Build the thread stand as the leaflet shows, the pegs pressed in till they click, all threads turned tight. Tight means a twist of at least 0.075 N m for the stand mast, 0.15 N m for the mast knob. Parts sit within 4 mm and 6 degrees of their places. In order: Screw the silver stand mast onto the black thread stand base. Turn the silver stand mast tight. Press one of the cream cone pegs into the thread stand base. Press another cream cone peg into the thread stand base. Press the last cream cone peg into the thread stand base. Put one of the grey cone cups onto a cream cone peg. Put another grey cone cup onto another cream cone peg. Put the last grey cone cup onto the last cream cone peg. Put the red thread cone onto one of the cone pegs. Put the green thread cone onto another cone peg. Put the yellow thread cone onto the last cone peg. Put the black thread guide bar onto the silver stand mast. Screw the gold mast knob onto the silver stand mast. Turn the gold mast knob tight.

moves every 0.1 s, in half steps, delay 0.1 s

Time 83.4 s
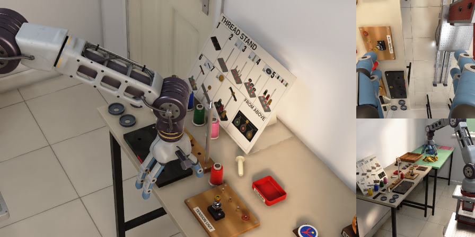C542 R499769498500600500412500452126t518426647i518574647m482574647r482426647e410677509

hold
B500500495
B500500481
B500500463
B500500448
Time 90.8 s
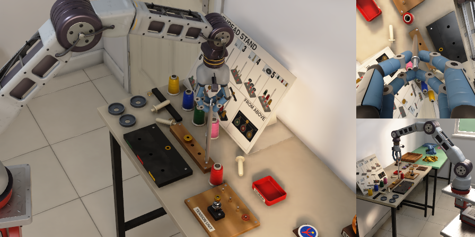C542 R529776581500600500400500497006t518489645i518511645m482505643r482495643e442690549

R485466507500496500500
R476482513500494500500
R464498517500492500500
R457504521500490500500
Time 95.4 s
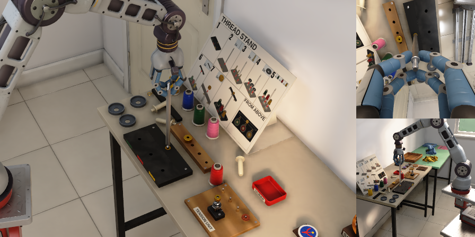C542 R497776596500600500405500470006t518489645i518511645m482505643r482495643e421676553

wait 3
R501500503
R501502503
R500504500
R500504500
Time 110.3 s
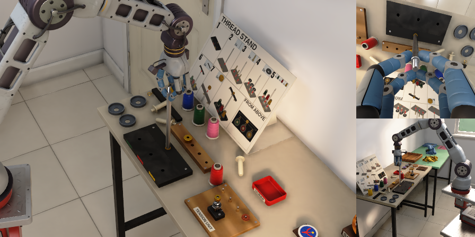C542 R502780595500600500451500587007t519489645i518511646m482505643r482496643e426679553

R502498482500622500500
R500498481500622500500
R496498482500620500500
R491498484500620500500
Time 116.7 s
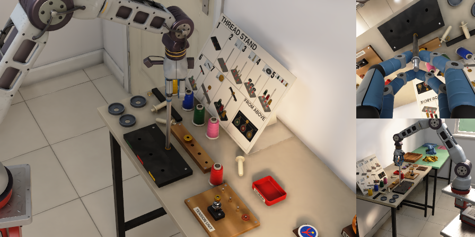C542 R502781592500600500517500599007t518489646i518512645m482505643r482495643e426678552

R491498484500620500500
R488498485502620501500
R487498489502620501500
R484498492500622500500
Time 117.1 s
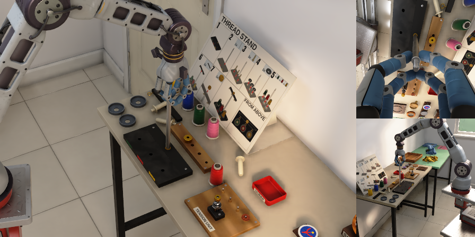C542 R500781589500600500587500549007t518489646i518512645m482505643r482495643e424676550

R482498496499622502500
R483498500502620501500
R484498505502620501500
R485498507500620500500
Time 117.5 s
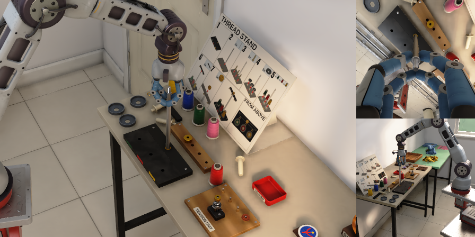C542 R496781589500600500593500462007t518489646i518512645m482505643r482495643e421675550

R488498511500622500500
R489498513500622500500
R493498514502620501500
R497498516502620501500
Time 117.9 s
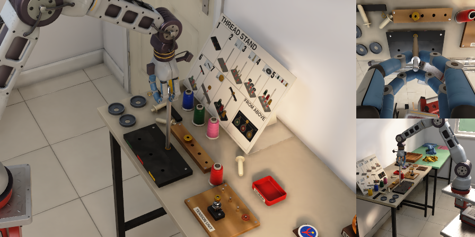C542 R494781592500600500528500404007t518489646i518512645m482505643r482495643e420675551

R500498517500622500500
R503498516500618500500t500520489i500472485m500478487r500522487
R504498512500596500500t500507497i500490496m500492496r500508496
R504498508500564500500t500499500i500500501m500500501r500500501
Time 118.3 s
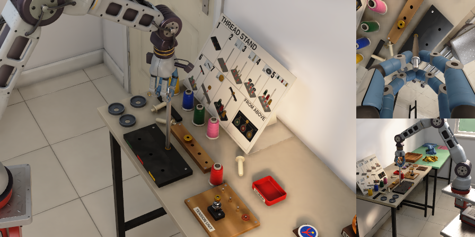C542 R495781595500600500445500417007t518489646i518512646m482505643r482495643e421676553

R499498502500514500500i500501500m500501500r500499500
R495500496500464500500
R493500489500422500500t500500499i500500499m500500499r500500499
R494500485498396499500t500498499i500502499m500502499r500498499
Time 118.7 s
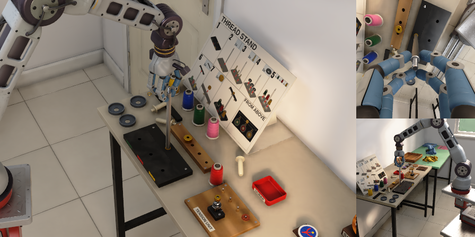C542 R494781595500600500447500415012t518486647i518514646m482507644r482493644e421675552

R498500482498388499500t500494500i500506500m500507501r500493501
R500500483500386500500t500493500m500510502r500491502
R504500482500384500500t500496501m500509503r500491503
R507500486500384500500m500507502r500493502
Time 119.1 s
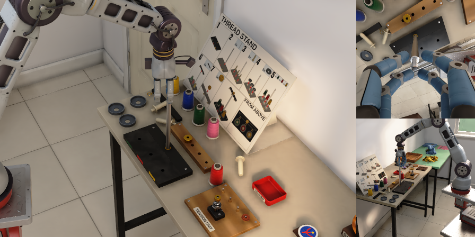C542 R494781592500600500516500401021t518481646i518518646m482512644r482487644e420675551

R511500487500384500500
R513500487500384500500
R516500491498384499500
R516500495498386499500r500499501
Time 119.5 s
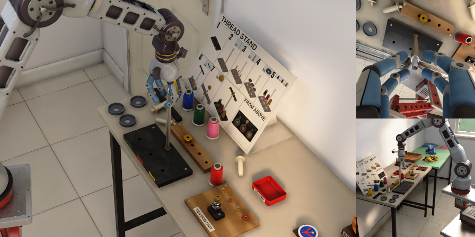C542 R496781589500600500586500448024t518480647i518520646m482519646r482481646e421675550

R517500500500386500500
R516500501500384500500t500502500i500499501m500499501r500501501
R515502505500384500500t500506500i500496501m500496501r500505500
R514500509500388500500i500496500r500506500
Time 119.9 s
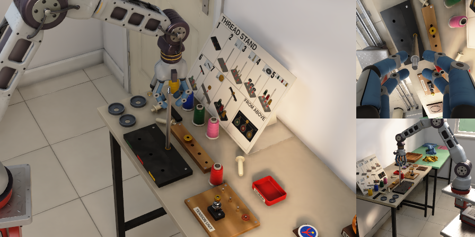C542 R500781588500600500595500531024t518480647i518520646m482519646r482480647e424676550

R511500510500408500500t500506500i500494500m500494500r500506500
R506500506500434500500t500504500i500494500m500494500r500505500
R503500503500466500500i500495500
R501500503501488498500t500507496i500490495m500489495r500511495
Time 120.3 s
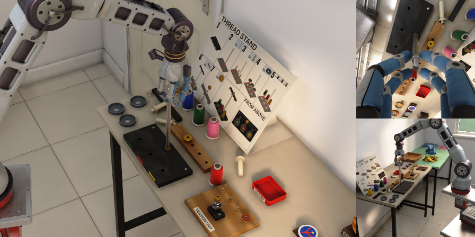C542 R502781590500600500554500584012t518487647i518515647m482513647r482487647e426678551

Rt500517492i500477488m500478488r500523488
R500500500t500520490i500474485m500476486r500524486
R500498500500506500500t500522488i500470483m500476485r500524485
R497498497500526500500t501527484i500463476m500470479r500530479
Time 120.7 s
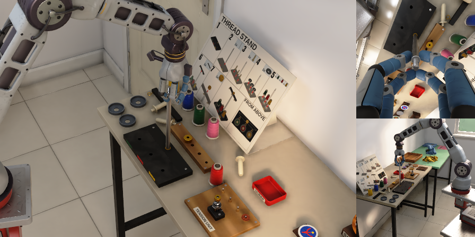C542 R502781590500600500550500587008t518489646i518513646m482505644r482495643e425678551

R496498494500552500500
R492498493500582500500t500528483i500461474m500468478r500532478
R486498491502606501500
R483498494502618501500
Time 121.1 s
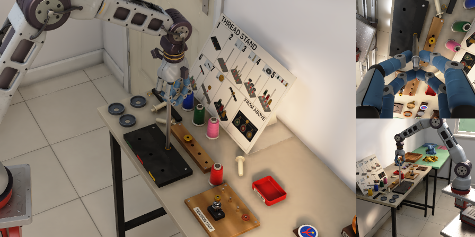C542 R500781589500600500584500555007t518489646i518512646m482505643r482495643e424677550

R482498498502622501500
R482498502500622500500
R484498505500620500500
R484498509502620501500
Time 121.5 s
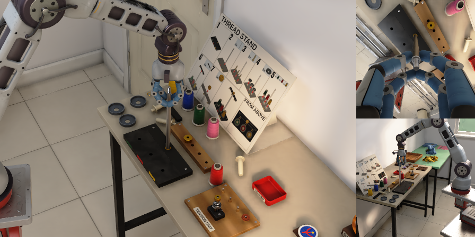C542 R497781589500600499595500469007t518489646i518512646m482505643r482495643e421675550

R485498512502622501500
R490498516502622501500
R492498516500616500500
R495498513500596500500
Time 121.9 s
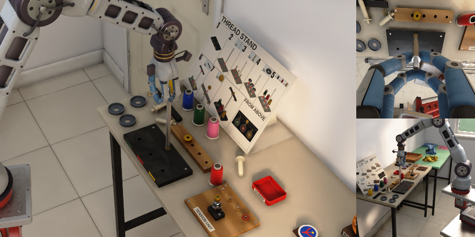C542 R494781591500600500545500411007t517489646i518512646m482505643r482495643e420675551

R499498510500570500500
R498498506500538500500
Rt502527484i500462475m500469478r500531479
hold
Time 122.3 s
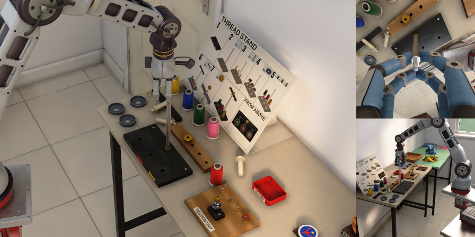C542 R494781593500600500494500400007t516490646i518512646m482505643r482495643e421675552

hold
R500496500t501514493i500479490m500483491r500517491
Rt499500500i500499500m500499500r500501500
Rt500499500i500501500m500501500r500499500
R498494499t500501500i500499500m500499500r500501500
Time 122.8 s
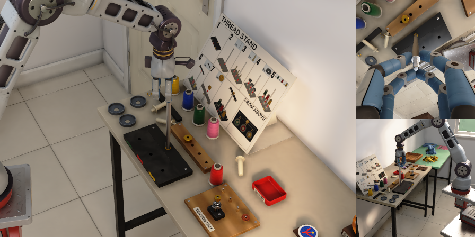C542 R494781593500600500493500400010t516488646i518514647m482507644r482494644e420675552

R498482499t501501499i500499499m500499499r500501499
R497468501500502500500t500500499i500499499m500499499r500501499
R488470504501508498500t500497499i500503499m500503499r500497499
R477484511503512497500t501491500i500508500m500510501r500490501
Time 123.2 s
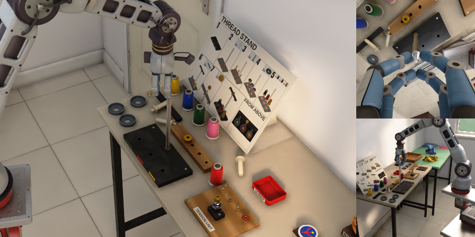C542 R492776594501600500490500400012t516487646i518515646m482508644r482493644e418673551

R467514529503510497500t502488501i500511500m500515502r500485502
R465544547504504495500i500508501m500514503r500486503
R473564567504488495500r500490502
R487568580503474492500m500505501
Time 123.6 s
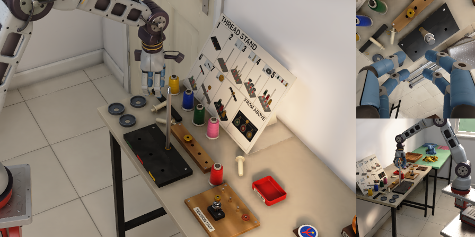C542 R486783603504600503490503401033t518475646i518524647m482522646r482478646e416673555

R499572589503464492500
R505570589503458491500
R510570588501454490500r500499500
R512570589501452490500
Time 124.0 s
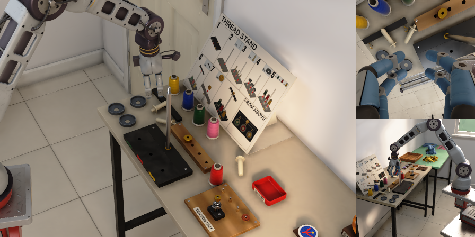C542 R487798622509599505520504402034t518475647i518525647m482525647r482476647e422683568

R513568585501452492500
R512562580501456492500
R511550565501464492500
R507536547500474494500
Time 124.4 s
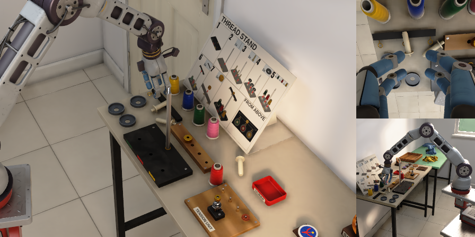C542 R489811638512599508548502412034t518475647i518525647m482525647r482475647e426692577

R505522527499484496500
R503512516501490498500
R502504507501496498500
hold
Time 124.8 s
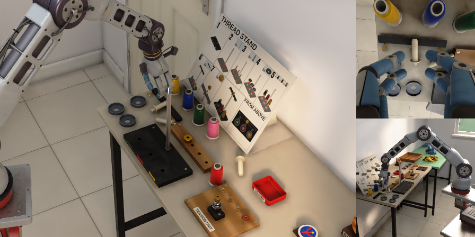C542 R490815644514599509557500418034t518475647i518525647m482525647r482475647e428697583

hold
hold
R502516501
R503532503
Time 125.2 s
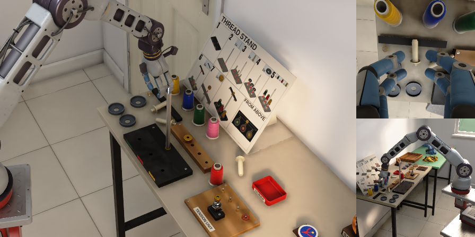C542 R490815644514599510557500418034t518475647i518525647m482525647r482475647e428697583

R506544506499502502500
R506546506
R507548505
R505546504
